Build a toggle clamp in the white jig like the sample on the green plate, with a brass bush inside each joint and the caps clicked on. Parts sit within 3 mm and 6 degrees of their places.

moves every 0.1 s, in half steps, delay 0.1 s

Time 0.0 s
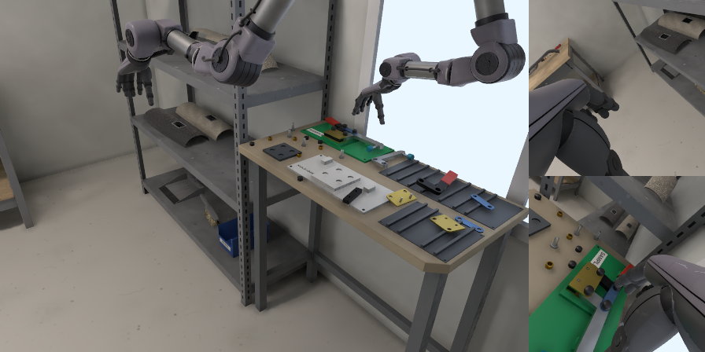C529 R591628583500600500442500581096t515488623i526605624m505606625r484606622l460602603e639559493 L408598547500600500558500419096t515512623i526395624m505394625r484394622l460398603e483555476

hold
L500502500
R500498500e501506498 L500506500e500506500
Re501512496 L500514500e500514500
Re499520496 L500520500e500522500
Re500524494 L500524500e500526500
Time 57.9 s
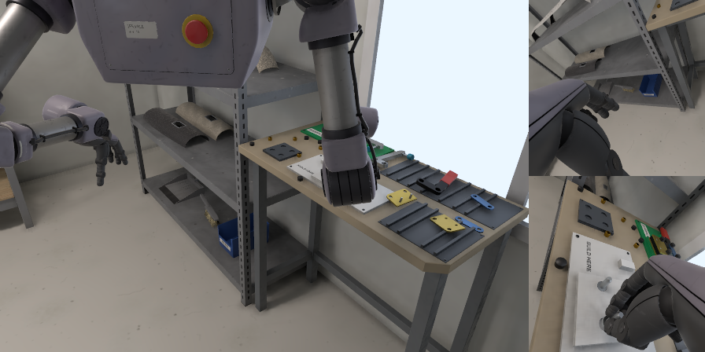C529 R555645515500600498490502600000t515538624i521554625m505553625r488542557l472539552e538594414 L398628486500600500484500401096t515512623i526395624m505394625r484394622l460398603e380560384

Rr500501499l500501499
R500500500
hold
R501504502497500499500
R501510502496500498500
R500512504495498499500
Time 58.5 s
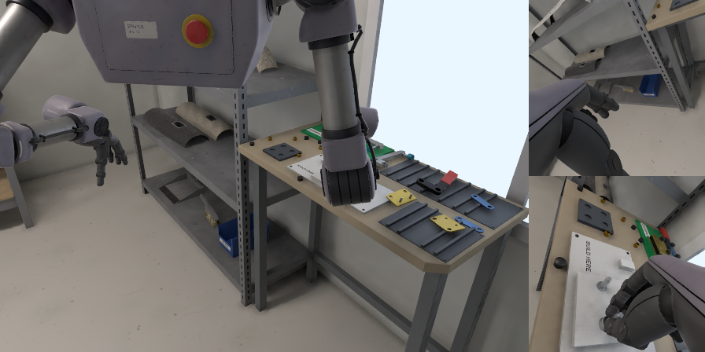C529 R555645515500600497490503599000t515538624i521554625m505553625r488543556l472540551e538594414 L398628486500600500484500401096t515512623i526395624m505394625r484394622l460398603e380560384

R499512503
R501510502499500498500
R501508502
R500504504
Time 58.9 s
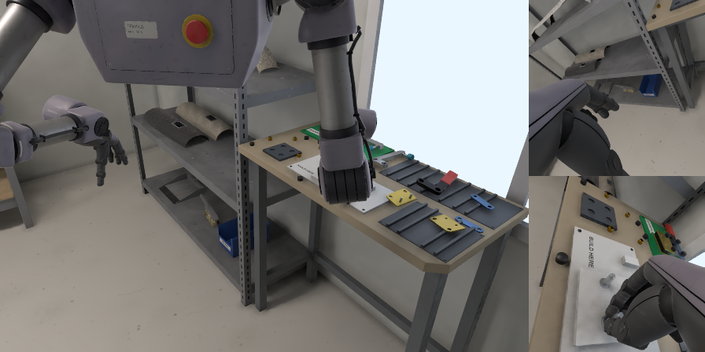C529 R555648515502600495490506599000t515538624i521554625m505553625r488543556l472540551e536595416 L398628486500600500484500401096t515512623i526395624m505394625r484394622l460398603e380560385

R500502507
R500502504
R500504500507500500500t500513495
R500504496514500501500
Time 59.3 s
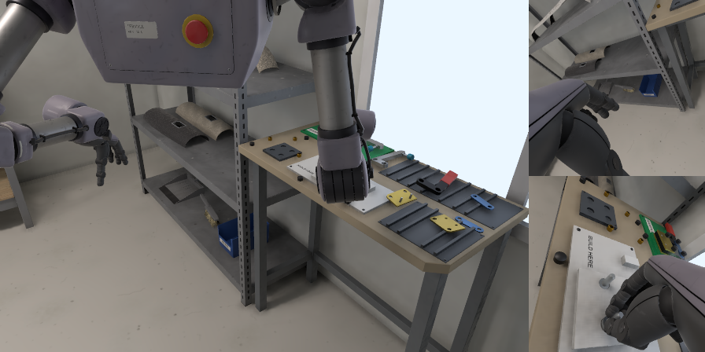C529 R555649516502600495490506599000t515538624i521554625m505553625r488543556l472540551e536595418 L398628486500600500484500401096t515512623i526395624m505394625r484394622l460398603e380560384

R499504491517500502500
R500502493515500503500
R501502495510500501500
hold
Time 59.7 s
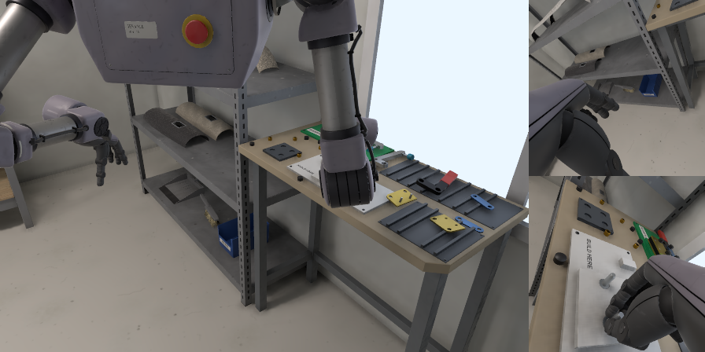C529 R555649515501600505490495599000t515539624i521554625m505554625r488543556l472540551e537594412 L398628486500600500484500401096t515512623i526395624m505394625r484394622l460398603e380560385

hold
Rt500510496i500494498m500494497
Rt500504499i500498499m500497499
Rt500499500i500501500m500501500
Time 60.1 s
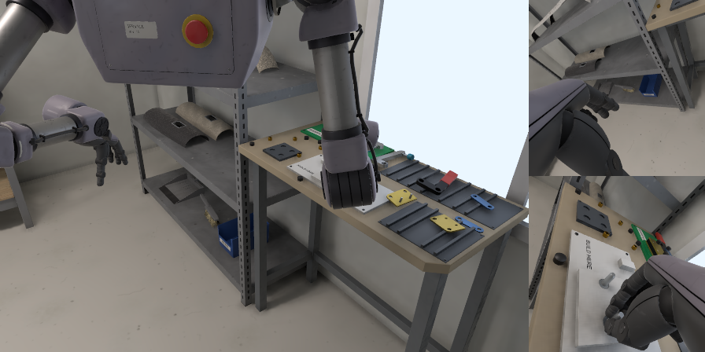C529 R555650515501600507490493599001t515538624i521554625m505554625r488543556l472540551e537594411 L398628486500600500484500401096t515512623i526395624m505394625r484394622l460398603e380560384

hold
Ri500501500m500501500
Rt500499500i500501500m500501500
Rt500498500i500502500m500503500
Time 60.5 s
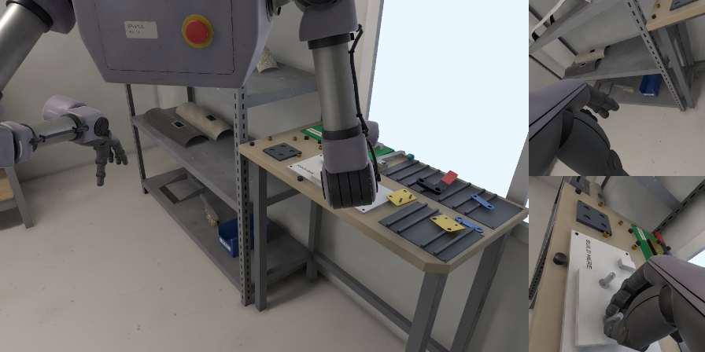C529 R555650515501600507490493599005t515536624i521556625m505556626r488543556l472540551e537594411 L398628486500600500484500401096t515512623i526395624m505394625r484394622l460398603e380560384

Rt500493500i501507500m500508500r500499502l500499502
Rt500491500i501510500m500511499r500499505l501498505
Rm500508500r500499505l501497506
Rr500499506l500499505
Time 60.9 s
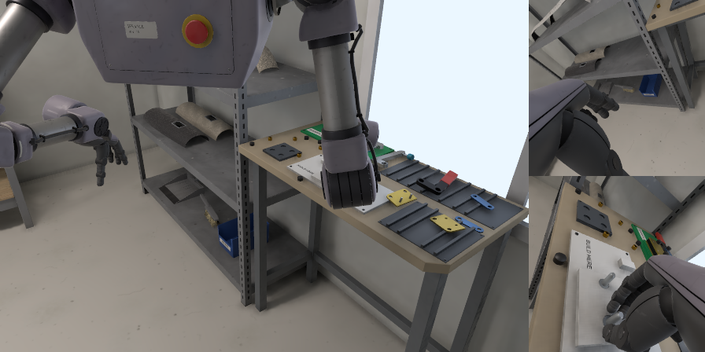C529 R555650515501600507490493599021t515529624i522564625m505565625r488542559l473538554e537594411 L398628486500600500484500401096t515512623i526395624m505394625r484394622l460398603e380560384

Rr500499505l500500504
R500498500i500501500r500499504
R500478500
R500454500
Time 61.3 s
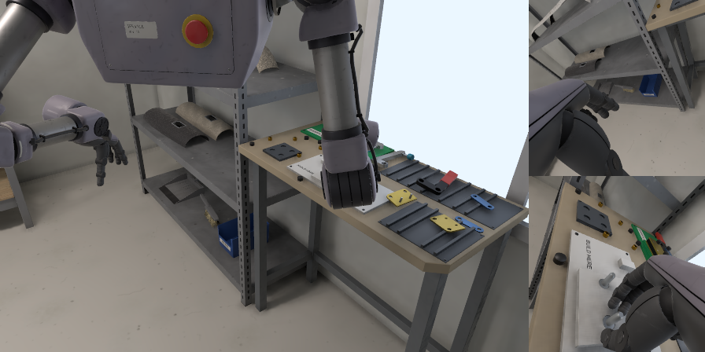C529 R555649515501600507490493599026t515527624i522567625m505567625r489540565l473538559e537594411 L398628486500600500484500401096t515512623i526395624m505394625r484394622l460398603e380560384

R500442500
R500444500
R500464500
R500486500
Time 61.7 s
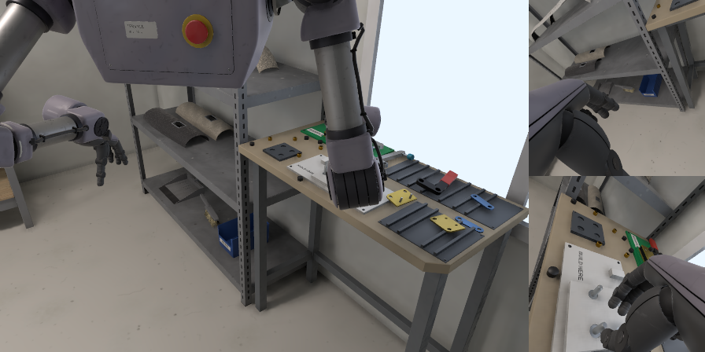C529 R555638515501600507490493599026t515527624i522568625m505567625r489540566l473538559e541592409 L398628486500600500484500401096t515512623i526395624m505394625r484394622l460398603e380560385

R500498500
hold
hold
hold
Rt500499501i500501501
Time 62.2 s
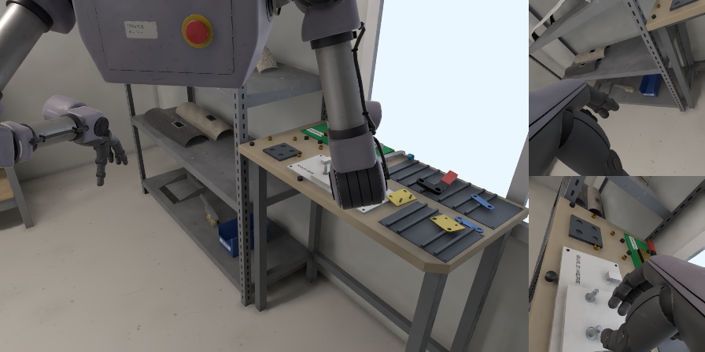C529 R555637515501600507490493599026t515527624i522568625m505567625r489540566l473538559e541592409 L398628486500600500484500401096t515512623i526395624m505394625r484394622l460398603e380560385

Rt500492502i501510502m500494496
Rt500479502i502523502m500481479
Rt501469499i503531499m500479464
Rt501471497i503525497m500488461
Rm500497475
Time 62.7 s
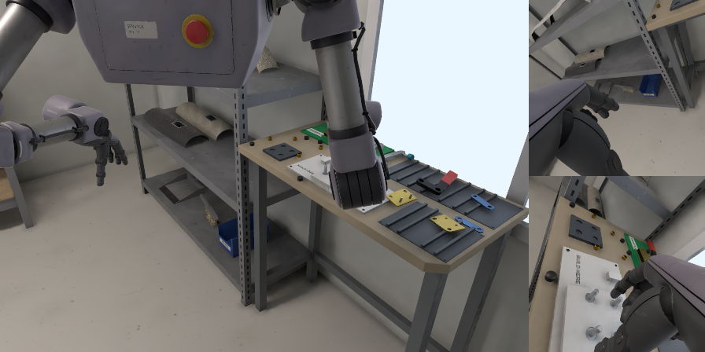C529 R555637515501600507490493599055t515501626i525596627m505546595r489540566l473538559e541592409 L398628486500600500484500401096t515512623i526395624m505394625r484394622l460398603e380560384

Rt500492498m500498489
Rm500498494
Ri500501500m500499496
R505500497500502500500t500506501i500495501
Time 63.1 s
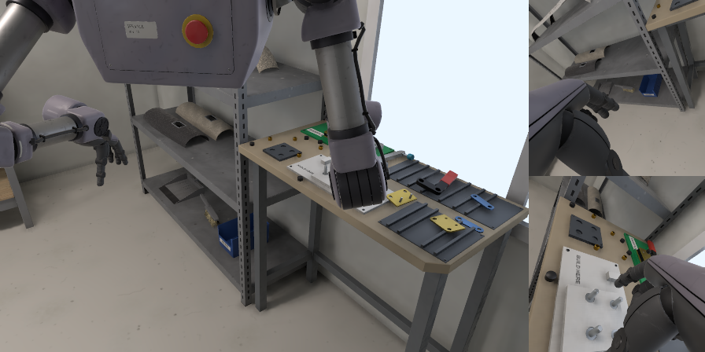C529 R555637515501600507490493599071t515488623i526604625m505543577r489540566l473538559e541592409 L398628486500600500484500401096t515512623i526395624m505394625r484394622l460398603e380560384

R531500489498510501500t500510501i499491501
R561500479498520501500t500512501i499489501
R591500466498534501500t500511498i499490499
R606500460497544502500t500511493i499490494
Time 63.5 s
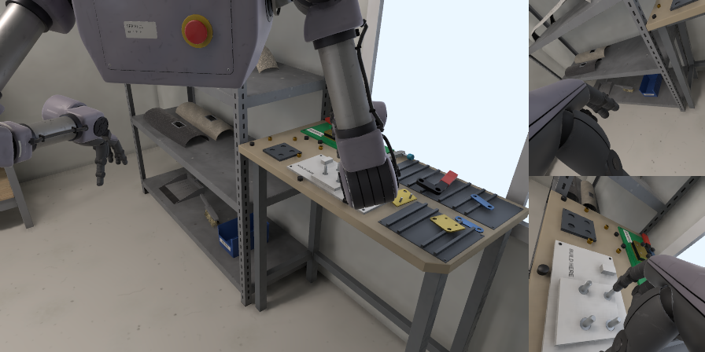C529 R564637512501600506501494600054t515500624i525594626m505543574r489540566l473538559e552587404 L398628486500600500484500401096t515512623i526395624m505394625r484394622l460398603e380560385

R611500460496552500500t500510489i499490490
R617500458496558500500t500510487i500491487
R616500457497562502500t500509491i500491490
R617500456495564503500t500510495i499491494
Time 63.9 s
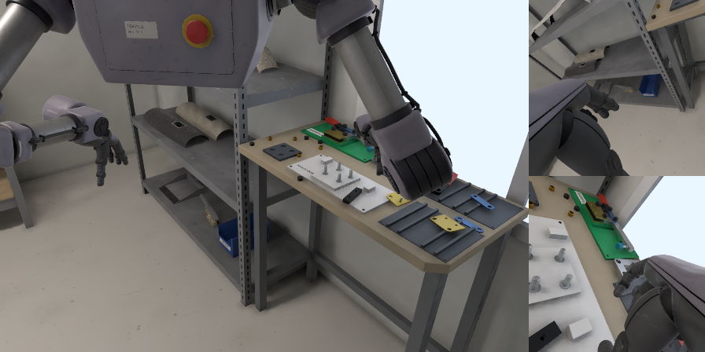C529 R588637503500600502538498592032t516515611i524579613m505543574r489540566l473538559e569576399 L398628486500600500484500401096t515512623i526395624m505394625r484394622l460398603e380560385

R617500458495566503500t500509498i499490498
R617500458498566504500t500505499i500499499
R616502457498564504500t501508498i500497498m500500498r500500498l500500499
R619502455498564504500t500499500i500497500m500501500r500500501l500500501
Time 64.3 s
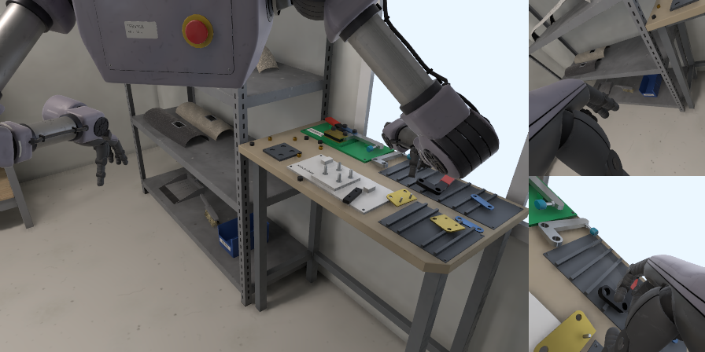C529 R612637494497600501576502565019t516524608i523571609m505543574r489540565l473538559e581565400 L398628486500600500484500401096t515512623i526395624m505394625r484394622l460398603e380560385

R618506457498562504500t500500501m500500501r500500501l500500501
R614512458498558504500t500499500i500498500m500500501r500500501l500499500
R600522461498548504500t500507498i499493497m500500497r500500497l500500497
R587530466499540503500t499500500i500500501m500499500r500500501l500500499
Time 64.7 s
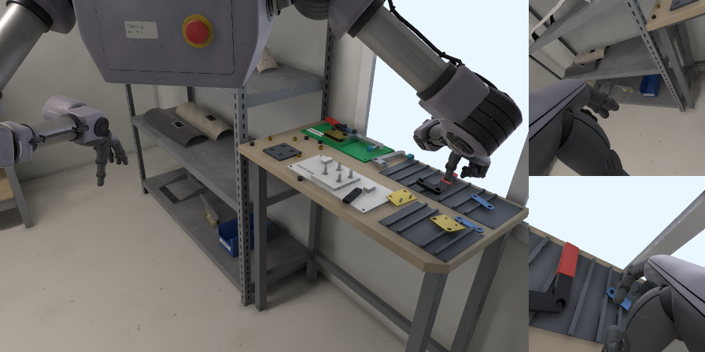C529 R636639485494600501596506527015t516526608i523567609m505544574r489540566l473537559e587562406 L398628486500600500484500401096t515512623i526395624m505394625r484394622l460398603e380560384

R564532475500528500500m500500501r500500501l500500501
R543528482500518500500
R522518490t500499501i500501500
hold
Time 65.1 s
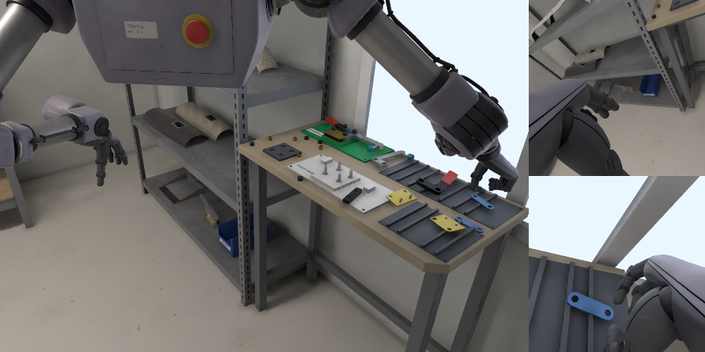C529 R649644480493600502599507510015t515526608i523567610m505544574r489540566l473537559e585566411 L398628486500600500484500401096t515512623i526395624m505394625r484394622l460398603e380560384

R500502500499500498500
hold
hold
R505510513501500495500
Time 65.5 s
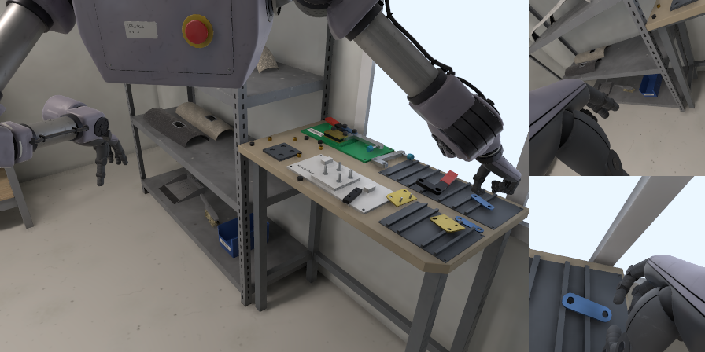C529 R649645480493600502599507509015t515526609i523567610m505544574r489540566l473537559e585567412 L398628486500600500484500401096t515512623i526395624m505394625r484394622l460398603e380560384

R508524526502500487500
R507534533503500485500
R507538528503500482500
R505538520503500485500
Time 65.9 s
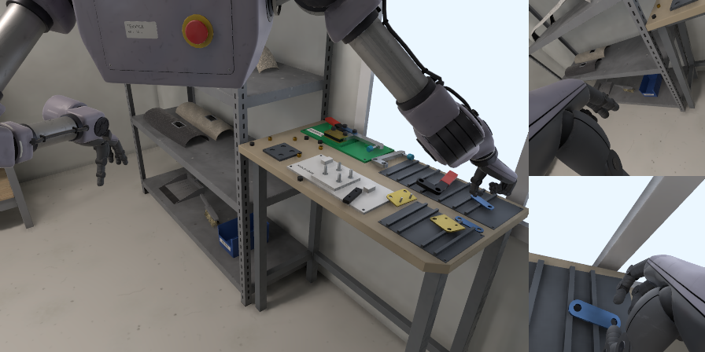C529 R651650485501600504600499509015t515526609i523567610m505544574r489540566l473537559e578575420 L398628486500600500484500401096t515512623i526395624m505394625r484394622l460398603e380560384

R502538511
R500530504
R500520500501500497500
R500510500
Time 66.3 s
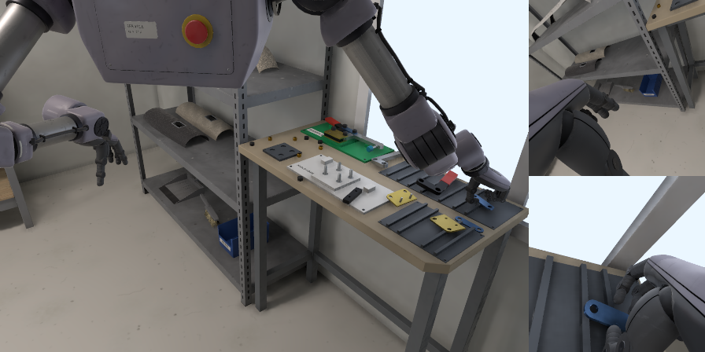C529 R652656487506600504599493509015t515526608i523567610m505544574r489540566l473537559e574579425 L398628486500600500484500401096t515512623i526395624m505394625r484394622l460398603e380560384

Rt500499501
Rt501499501
R498508497
Rt501501501i500498500
Rt500504501i499495500
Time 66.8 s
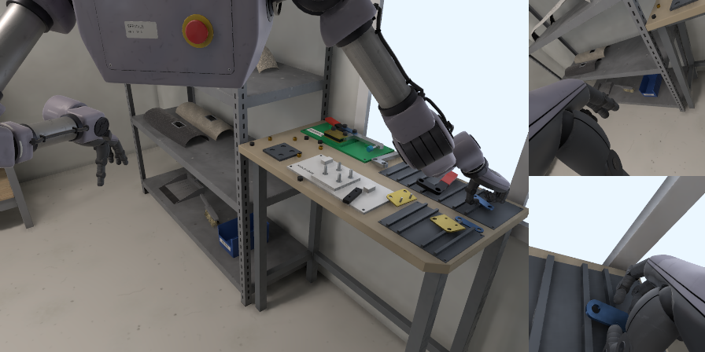C529 R652656488507600505599493509015t515526607i523567610m505544574r489540566l473537559e574580426 L398628486500600500484500401096t515512623i526395624m505394625r484394622l460398603e380560385

hold
Ri499495500
Ri499495500
Ri500497500
Rt501502500i500497498m500500499r500500499
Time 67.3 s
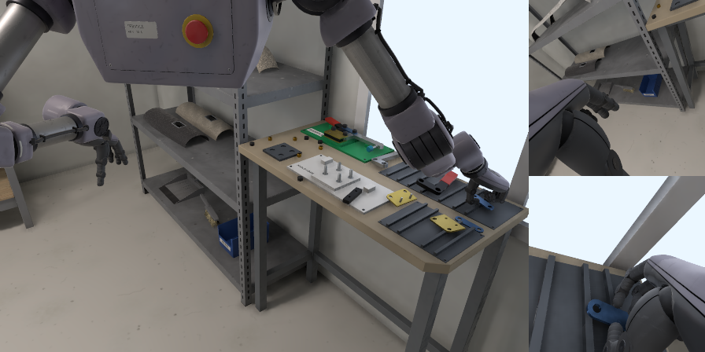C529 R652656488507600505599493509009t515528607i522560610m505544574r489540566l473537559e574580426 L398628486500600500484500401096t515512623i526395624m505394625r484394622l460398603e380560385

Rm500500497r500500498l500501498
R498502497t501504500i500495498r500500497l500500498
R495478499m500500497l500500498
R484452504500498500500r500501498l500500498
R460442518501496502500t500506498i499495498m500500498r500501498
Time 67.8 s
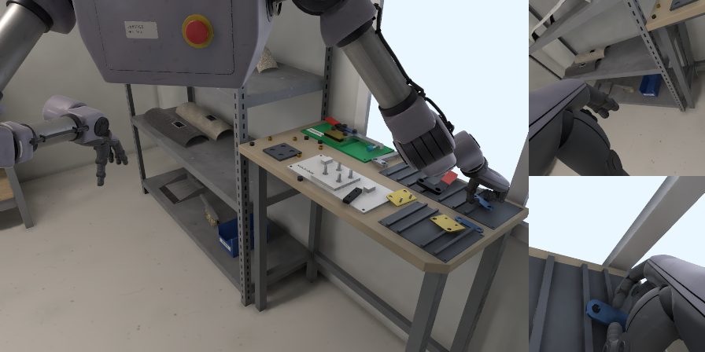C529 R652655487507600505599493509009t515528608i522560610m505544571r489540563l473538557e574579424 L398628486500600500484500401096t515512623i526395624m505394625r484394622l460398603e380560385

R431450533499494503500t501507498i500494498m500500497r500501498l500501498
R403470544499492503500t501508497i500493497r500500498
R386486551499492503500t501509497i499492496m500500498r500500498l500501498
R379498554499492503500t501510496i499491495
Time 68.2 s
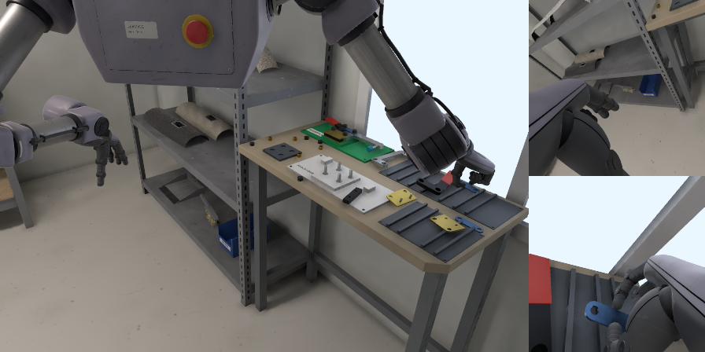C529 R639645493506600505599493513008t515529609i522559610m505544568r488541561l473539555e574578417 L398628486500600500484500401096t515512623i526395624m505394625r484394622l460398603e380560384

R378500556499490503500m500500499r500501499
R381500557499490503500t501511496i499490495m500500498r500501499l500500499
R381500557499490503500
R380500555500490504500t502512495i499489494m500501498r500500498l500501498
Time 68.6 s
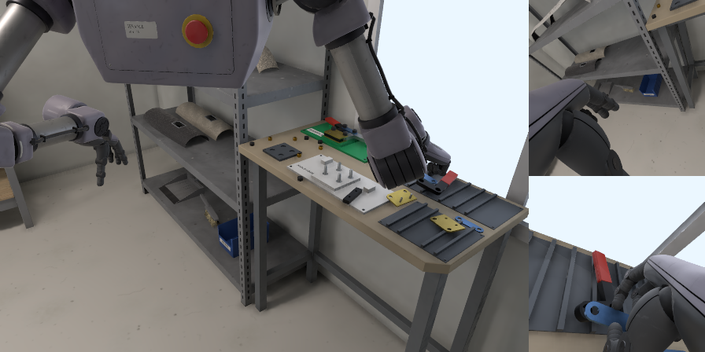C529 R610644506505600505598495520008t515529609i522559611m505544566r488542559l473539553e553591423 L398628486500600500484500401096t515512623i526395624m505394625r484394622l460398603e380560384

R380500555500490504500t501511495i499490494m500501498r500501498
R381500554499490503500t501507497i499493497m500501498r500501498l500501498
R384500555499490503500
R393502550501492502500r500500499
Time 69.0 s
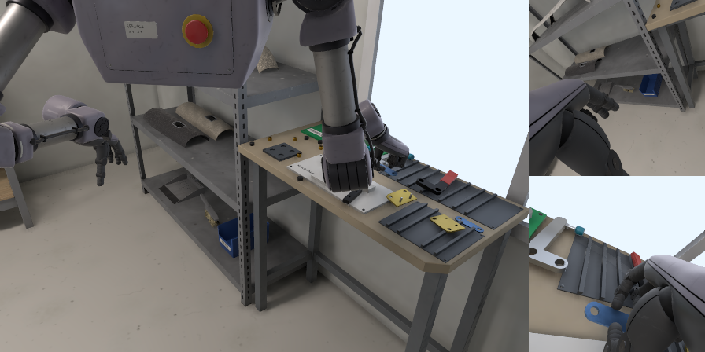C529 R588644516502600505597496526008t515529609i522560611m505545564r488543557l472540551e537596429 L398628486499600500484500401096t515512623i526395624m505394625r484394622l460398603e380560384

R410502540501494502500
R428500532
R445500525
R462500517500498500500
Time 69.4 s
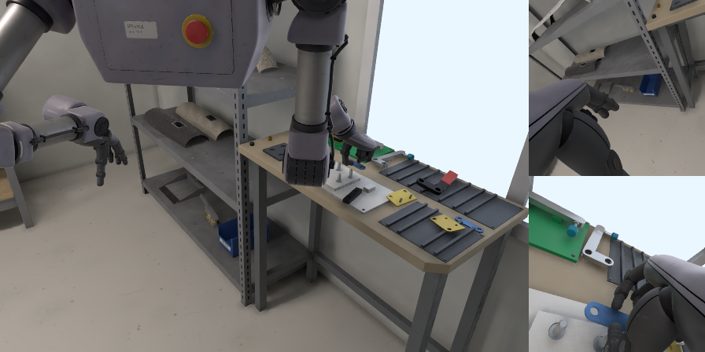C529 R567644526501600505595497530009t515529609i522559611m505545563r488543556l472540551e517597438 L398628486500600500484500401096t515512623i526395624m505394625r484394622l460398603e380560384

R475500512
R488500507
R497500502
hold
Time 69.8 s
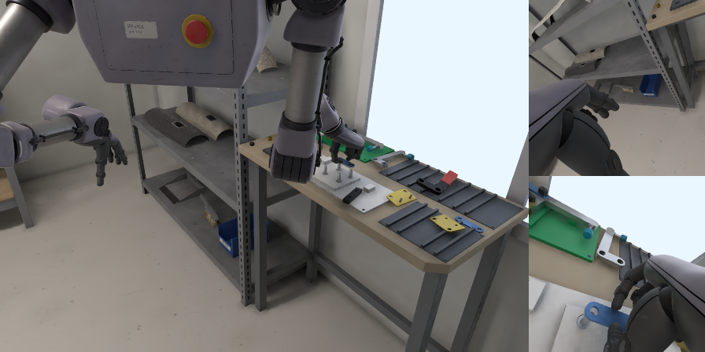C529 R562644528501600505595497531009t515529609i522559611m505545563r488543556l472540551e514597440 L398628486500600500484500401096t515512623i526395624m505394625r484394622l460398603e380560384

hold
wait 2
R502500499
hold
hold
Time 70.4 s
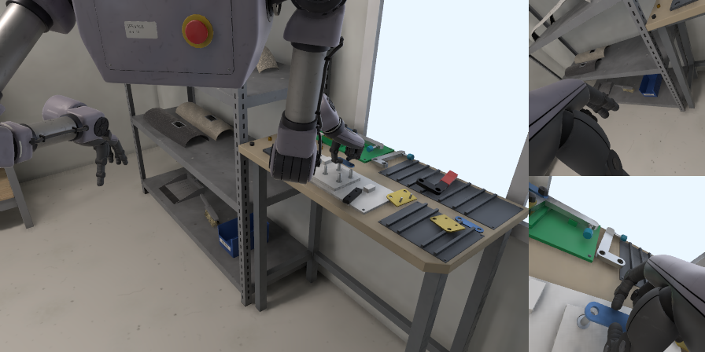C529 R562645528501600505595497531009t515529609i522559611m505545563r488543556l472540551e514597440 L398628486500600500484500401096t515512623i526395624m505394625r484394622l460398603e380560384

hold
R502498499504498502500
R503494498510494506500
R503494498510494506500
R502502499
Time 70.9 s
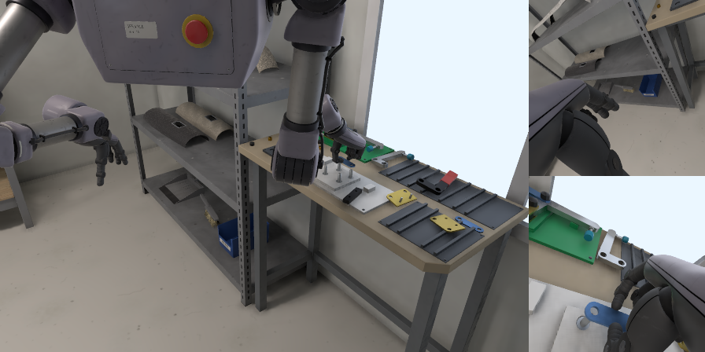C529 R563644528499600509594498533008t515529609i522559611m505545563r488543556l472540551e515597437 L398628486500600500484500401096t515512623i526395624m505394625r484394622l460398603e380560385

R500510500503500501500
R500512500
R502512499
R500510500
